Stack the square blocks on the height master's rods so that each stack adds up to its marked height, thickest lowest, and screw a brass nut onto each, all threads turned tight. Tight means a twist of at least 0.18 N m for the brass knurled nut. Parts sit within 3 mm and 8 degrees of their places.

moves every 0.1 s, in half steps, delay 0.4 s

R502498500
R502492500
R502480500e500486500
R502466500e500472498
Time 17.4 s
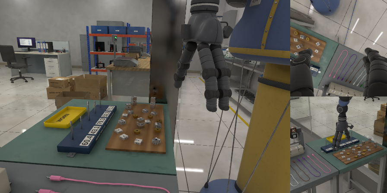C518 R531528360500600500529500404152t500408677i515590678m485590678e509403459

R504464498e500470498
R504478498e498484498
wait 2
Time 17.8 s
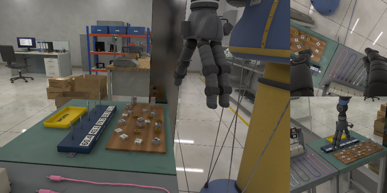C518 R531525360500600500529500404152t500408677i515590678m485590678e509401459

hold
hold
hold
B500500501
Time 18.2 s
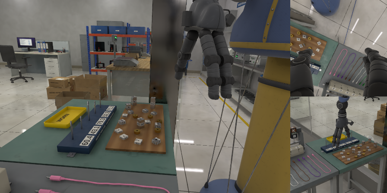C518 R531522359501600500529500404152t500408677i515590678m485590678e509396459

B501501506
B502503514
B502505521
B503507528
B504509536
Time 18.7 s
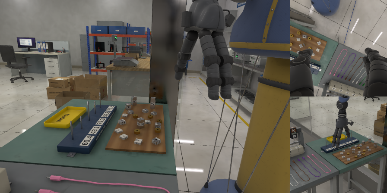C518 R531522359500600500529500404152t500408677i515590678m485590678e509396459

B505511543
B506512549
B507513555
B507515561
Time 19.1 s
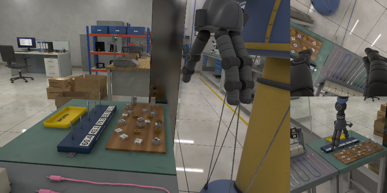C518 R537522350501600500535500406152t500408677i515590678m485590678e510397447

B507516566
B508517571
B508518575
B509519578
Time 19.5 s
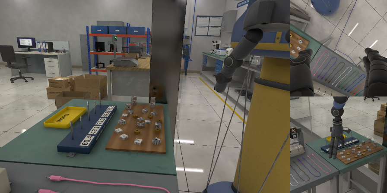C518 R556522327501600500548500412152t500408677i515590678m485590678e515397420

B509520580
B509521582
B509521584
B509521585
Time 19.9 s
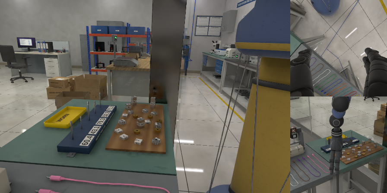C518 R589522300501600500565500424152t500408677i515590678m485590678e529396382

B509521584
B509520583
B509520582
B508520580
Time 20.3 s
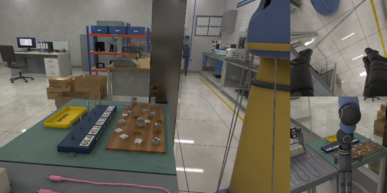C518 R633522277500600501582500443152t500408677i515590678m485590678e555396342

B508519577
B508518573
B508517569
B507516564
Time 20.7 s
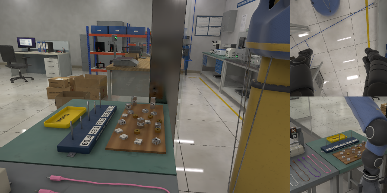C518 R683522267500600501594500465152t500408677i515590678m485590678e591396310

B507514559
B506513553
B505511547
B504510540
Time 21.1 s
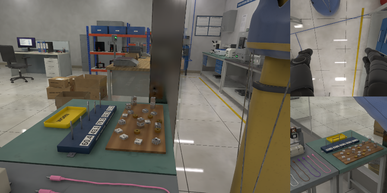C518 R728522268500600501599500487152t500408677i515590678m485590678e629396290

B504508534
B503506526
B502504519
B502503511
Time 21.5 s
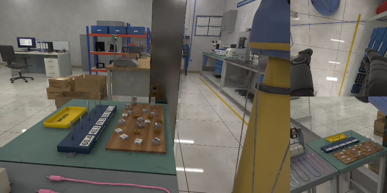C518 R760522275500600501600500503152t500408677i515590678m485590678e658396280

hold
hold
hold
hold
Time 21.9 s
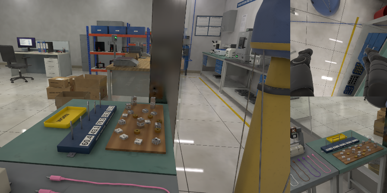C518 R776522280500600500599500511152t500408677i515590678m485590678e674396278

hold
hold
R488500495498502500500t500506500i500494500m500494500
R471502484498504500500t500512500i500488500m500488500
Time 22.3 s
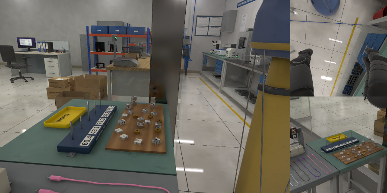C518 R777522281500600500599500512152t500408677i515590678m485590678e675396277

R450506472498506498500t500511500i500489500m500489500
R429508462498508498500t500509499i500490499m500490499
R406512452498512498500t500507499i500489499m500489499e408504476
R388514446498514498500t500506500i500489500m500489500e388504476
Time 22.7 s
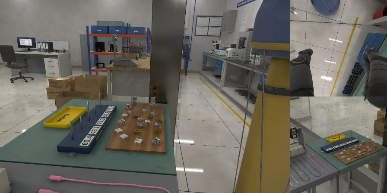C518 R776522280500600500599500511152t500410677i515589678m485589678e674396277

R378514446498516496500t500506500i500488500m500488500e377508480
R376514449498516496500t500507500i500487500m500487500
R375514455498514498500t500508500i500488500m500488500
R373516461498514498500t500508500i500488500m500488500e376512498
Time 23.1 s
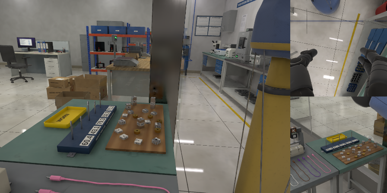C518 R761524272501600499600499505127t500423677i515573678m485573678e659397273

R372516467498516498500t500509500i500488500m500488500e375510504
R372514473498516498500t500509500i500488500m500488500e371510511
R369516479498514498500t500509500i500488500m500488500e370514517
R369514483498514498500t500510500i500488500m500488500e367514525
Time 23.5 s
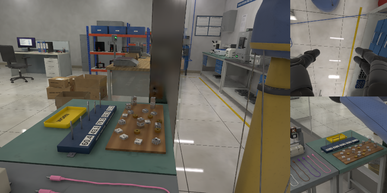C518 R734528260504600497600495494104t500432677i515558678m485558678e631399269

R369512487498516498500t500509500i500488500m500488500e371514531
R368514493498516496500t500511500i500488500m500488500e366516541
R368514499498514496500t500512500i500489500m500489500e367514549
R365514505498514498500t500512500i500495500m500495500e371518555
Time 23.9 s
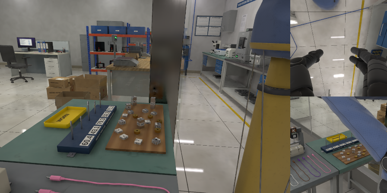C518 R706532254506600495598493483079t500442677i515544678m485544678e603401272

R369512511498514498500t500512500i500496500m500496500e372520563
R368514517500514498500t500512500e374520572
R368514521500514496500t500502499i500497499m500497499e375522582
R369512525500516496500t500509497i500491498m500491498e380522588
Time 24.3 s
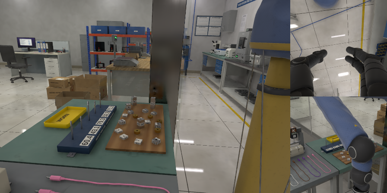C518 R677535252509599493595489472052t500455677i515530678m485530678e574403281

R371512533498516498500t500502500i500499500m500499500e383526597
R370512537498514498500t500510498i500495499m500495499e389528605
R372514543500514496500t500500501i500504501m500504501e392530615
R376512546500514496500t500503500i500499500m500499500e399530622
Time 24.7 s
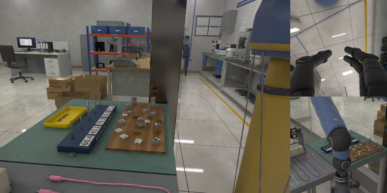C518 R647539254511599491591486462035t500468677i515526678m485526678e546407297

R379512552500514496500t500498502i500504501m500504501e407536629
R385510555500514498500t500499501e417536629
R389512559500514498500e427534632
R394512561500514496500
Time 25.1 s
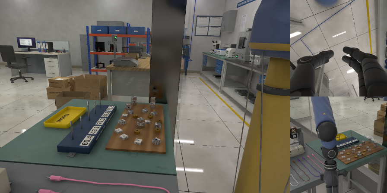C518 R619542262513598489586483452025t500475675i515522677m485522677e522412320

R396510565500514496500
R398510568500512498500
R402510570500512498500
R405508574500512496500e473550652
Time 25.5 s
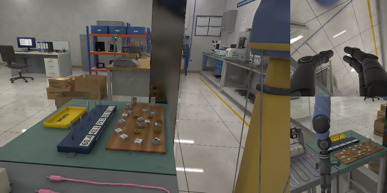C518 R593545273515598487580480443030t500473677i515525678m485525678e503419349

R409508577500514496500e483554651
R413508579500514496500e494554648
R417508581500512496500e502546647
R416508587500512498500e512544644
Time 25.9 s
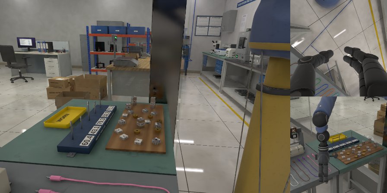C518 R571547288517597486574478436030t500473677i515525678m485525678e493429381

R418508591502512498500e518538640
R426506586500512496500e524528622
R439504575500510496500e525524603
R457502557502508498500e520516574
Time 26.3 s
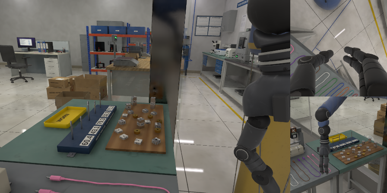C518 R551550304520597484566474429030t500473677i515525678m485525678e491440414

R473500538
R486500521502502500500
hold
hold
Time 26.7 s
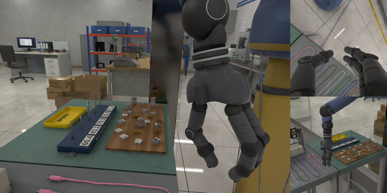C518 R535551323521596482559473424030t500473677i515525678m485525678e496447442

hold
hold
hold
R504496500
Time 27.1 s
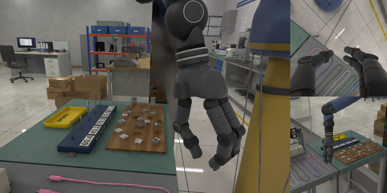C518 R531552328522596482557473422030t500473677i515526678m485526678e498448449

R506494501
hold
hold
hold
Re498492500
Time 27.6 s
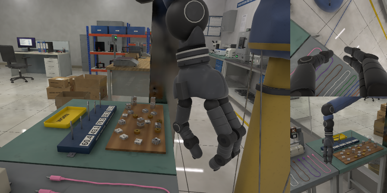C518 R531552328522596482557473422030t500473677i515525678m485526678e498448448

Re495476494
Re493464493
Re493462491
Re493464489
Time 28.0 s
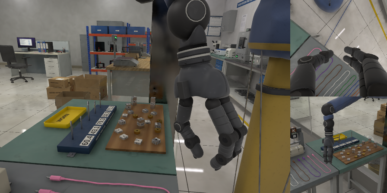C518 R532551328522596482557473422030t500473677i515526678m485526678e498448448

Re495466492
Re495468490
Re495464492
Re495464490
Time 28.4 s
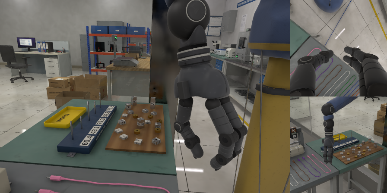C518 R532551328522596483557473422030t500473677i515526678m485526678e496439446

Re495466488
Re497466488
R502496500e497470488
Re497470488
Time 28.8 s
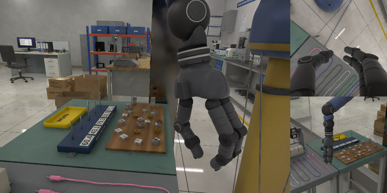C518 R532552328522596483557473422030t500473677i515526678m485526678e496434444

Re497470486
Re497468486
R502496500e497470488
Re497472488
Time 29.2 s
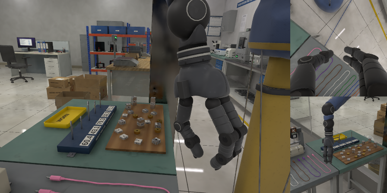C518 R532551328522596483557473422030t500473677i515526678m485526678e495427442

Re497470486
Re499474484
Re499476484
Re499476484
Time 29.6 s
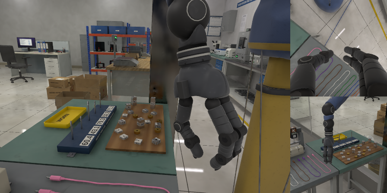C518 R532551328522596482557473422030t500473677i515526678m485526678e494420439

Re499474484
Re500476482
Re499474484
R502496502498500502500e502472482
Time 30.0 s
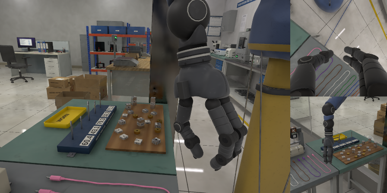C518 R532551328522596483557473422030t500473677i515526678m485526678e494414436

Re502474482
Re502478482
Re502478480
Re502478480
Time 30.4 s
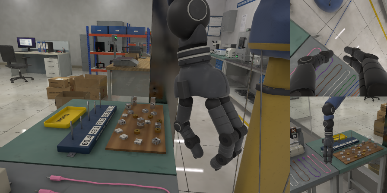C518 R532551328522596483557473422030t500473677i515526678m485526678e494408433

Re502480480
Re502480480
Re502480478
R502496500e502480478
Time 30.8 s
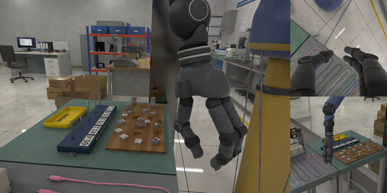C518 R532551328521596482557473423030t500473677i515526678m485526678e494403429

Re502480478
R500498500500500500500e502480478
Re502480478
Re504480476
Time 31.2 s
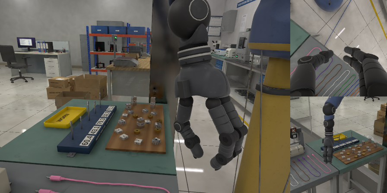C518 R532551328521596482557473422030t500473677i515526678m485526678e495398426

Re504480478
R504496502e504482478
Re504480476
Re504482474
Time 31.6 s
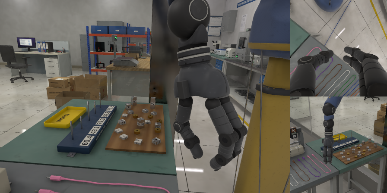C518 R531552328521596482557473422030t500473677i515526678m485526678e496391420

Re504484474
Re504484476
Re504484476
Re504484474
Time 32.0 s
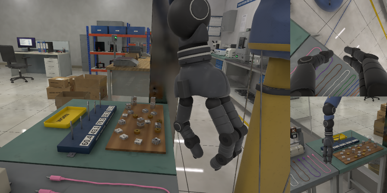C518 R532551328521596482557473422030t500473677i515526678m485526678e496388417

Re504484474
Re506484472
Re506484472
Re506484472
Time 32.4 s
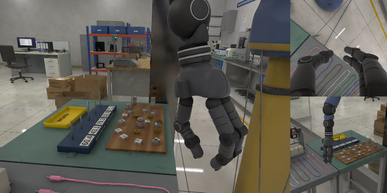C518 R532551328521596482557473422030t500473677i515526678m485526678e497383412

Re506484472
Re506486472
Re507486470
Re507486470
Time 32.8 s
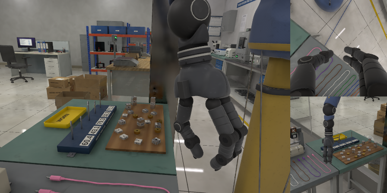C518 R532551328521596482557473422030t500473677i515526678m485526678e499379406

Re509488471
Re509488469
Re509488469
R502496500e509488467
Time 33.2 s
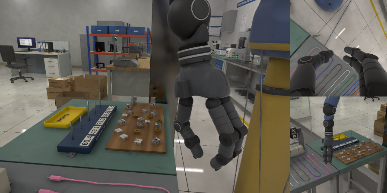C518 R532551328521596482557473422030t500473677i515526678m485526678e501374401

Re509490467
Re509490467
Re509490467
Re511490465
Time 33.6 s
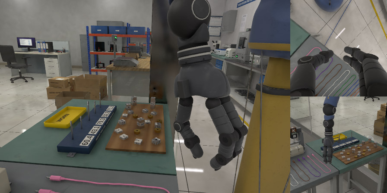C518 R532551328521596482557473422030t500473677i515526678m485526678e503370394

Re511492465
Re511492465
Re511492463
Re513494461
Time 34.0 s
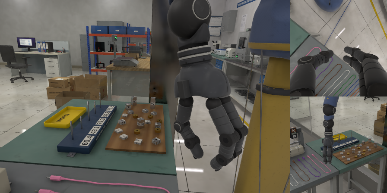C518 R531551328521596482557473422030t500473677i515526678m485526678e506366387

Re513496463
Re513496463
Re513496461
R504498502e513498459
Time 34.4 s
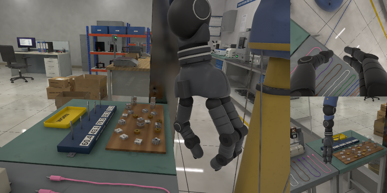C518 R531551328521596482557473422030t500473677i515526678m485526678e509363379

Re513500459
Re513500461
Re515500461
Re515502459
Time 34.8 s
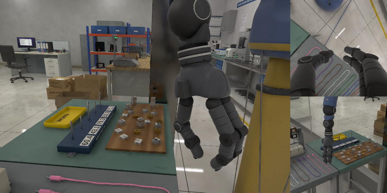C518 R532551328521596482557473422030t500473677i515526678m485526678e513360371

Re511504469
hold
hold
hold
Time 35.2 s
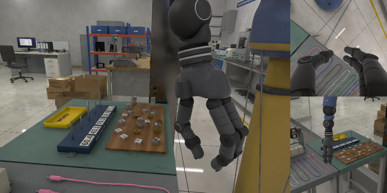C518 R532552328521596482557473422030t500473677i515526678m485526678e517359362

R501492516500498502500
R497490532
R495492560502496502500e499498506
R490496590502494504500e498500506
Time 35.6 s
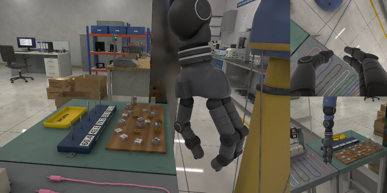C518 R532552328521596482557473422030t500473677i515526678m485526678e519358358

R487498609501492506500e493502509
R484502623503492508500e489508511
R483504629505492508500e487516509
R485504631505492508500e485520507
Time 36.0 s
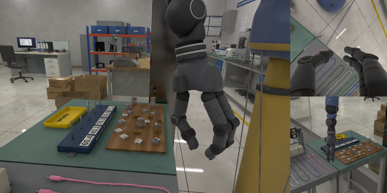C518 R530550337520597484559475423030t500473677i515526678m485526678e519356359

R483506629505490508500e481526510
R485508629505490508500e475532514
R485508631507492511500e473536512
R485508631507492511500e471542512
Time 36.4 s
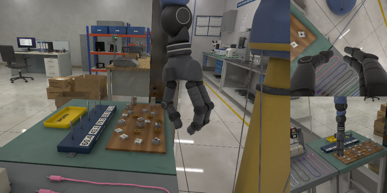C518 R527551363516598487565480427030t500473677i515526678m485526678e518356361

R485508629507492509500e471548516
R485508627507492509500e468552521
R485510629505490508500e464558525
R483510629505490508500e463566529
